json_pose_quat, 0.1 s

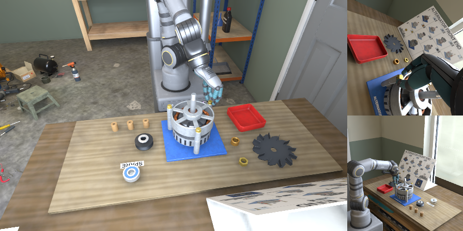R 419 59 130, -2 -1 -100, 87 49 -2, 8, tips 14 25 104, 13 54 105, 5 38 53. Base. Camera 913 -127 527, -74 10 -67, 14 99 -1
{"arm": {"position": [0.419, 0.059, 0.130], "rotation": [0.008, -0.505, -0.863, 0.008], "gripper": 0.008, "thumb": [0.014, 0.025, 0.104], "index": [0.013, 0.054, 0.105], "middle": [0.005, 0.038, 0.053]}, "base": [0.000, 0.000, 0.000]}

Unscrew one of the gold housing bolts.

{"arm": {"position": [0.420, 0.060, 0.133], "rotation": [0.001, -0.729, -0.684, 0.003], "gripper": 0.011, "thumb": [0.013, 0.022, 0.105], "middle": [0.005, 0.038, 0.058]}, "base": [0.000, 0.000, -0.001]}
